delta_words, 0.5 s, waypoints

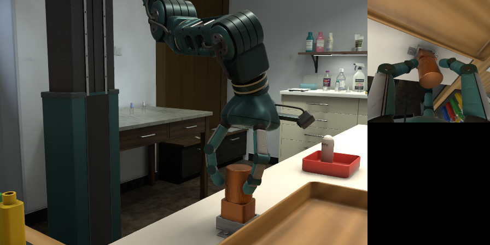R 97 190 609, -16 97 -17, -68 -23 -69, 52, tips 0 -34 152, 30 17 152, -30 17 152. Base. Camera 274, 0 15 99, 100 -1 0

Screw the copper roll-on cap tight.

R right 0 ccw 50 close 9t500504500i496498500m504498500 B500500500
